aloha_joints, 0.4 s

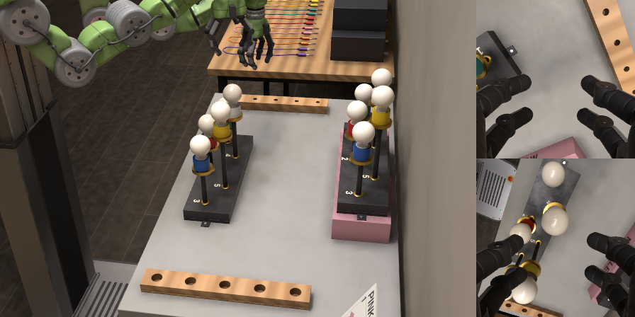R joints -42 34 65 20 105 165 120, 483 167 403, 0 0 -100, 89 45 0, 59, tips 18 -37 146, 18 38 147, -18 38 147, -18 -38 146. L joints 25 3 67 41 57 -144 -88, 513 404 250, 0 0 -100, 49 87 0, 46, tips 19 31 147, 18 -31 146, -18 -31 146, -18 31 147. Torso joints 815. Base. Camera 844 -1428 1121, -18 81 -56, 98 19 -4
[0.443, 0.053, 1.163, 0.720, 0.999, -2.519, -1.531, 0.37, 0.019, 0.031, 0.147, 0.018, -0.031, 0.146, -0.018, -0.031, 0.146, -0.018, 0.031, 0.147, -0.737, 0.586, 1.137, 0.345, 1.827, 2.881, 2.100, 0.47, 0.018, -0.037, 0.146, 0.018, 0.038, 0.147, -0.018, 0.038, 0.147, -0.018, -0.038, 0.146, 0.815, 0.000, 0.000, 0.000]

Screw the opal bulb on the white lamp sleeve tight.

done
